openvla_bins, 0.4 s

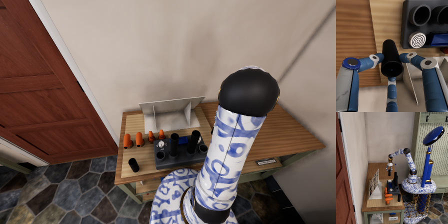R 287 68 700, -11 65 75, -93 -34 16, 34, tips 0 -26 146, 21 11 146, -22 12 146. Base. Camera 779, 0 -69 -73

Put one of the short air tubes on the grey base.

89 164 85 129 129 128 34 128 128 128 128 128 128 128 128 128 128 128 128
